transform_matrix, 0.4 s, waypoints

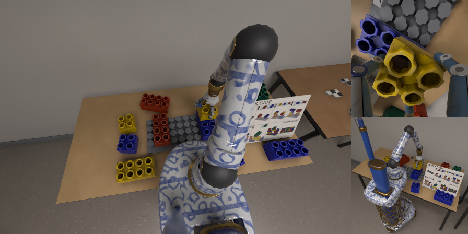R 446 -123 149, 0 0 -100, 100 1 0, 110, tips 0 -60 147, 57 32 147, -54 31 147. Base. Head -8 60. Camera 6 142 859, 50 -7 -87, -14 -99 0
matrix: -0.010 1.000 0.000 0.446 1.000 0.010 0.000 -0.123 0.000 0.000 -1.000 0.149; gripper: 0.110; thumb: 0.000 -0.060 0.147; index: 0.057 0.032 0.147; middle: -0.054 0.031 0.147
base: 0.000 0.000 0.000
head: -0.141 1.046

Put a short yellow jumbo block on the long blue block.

matrix: -0.011 1.000 0.000 0.447 1.000 0.011 0.000 -0.124 0.000 0.000 -1.000 0.139; gripper: 0.095; thumb: 0.000 -0.049 0.147; index: 0.037 0.024 0.148; middle: -0.034 0.023 0.147
